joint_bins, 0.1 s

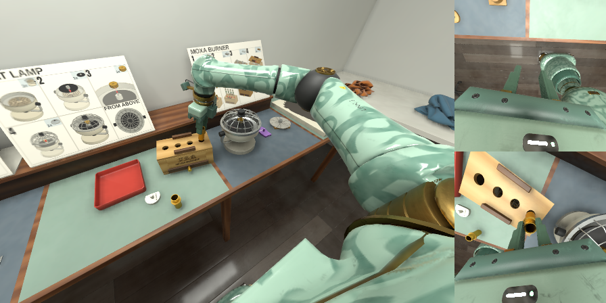R joints 103 36 -91 79 119 -95 37, 622 -208 157, 16 11 -98, 56 -83 0, 22. L joints 1 118 19 122 148 -100 56, 385 365 260, 0 2 -100, -20 -98 -2, 38. Torso joints 267. Base. Head -32 45. Camera 165 -43 504, 61 -37 -70, -52 -85 0

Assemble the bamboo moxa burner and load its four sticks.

127 128 128 128 127 129 128 0 128 128 128 128 128 128 128 87 128 128 128 128 128 128
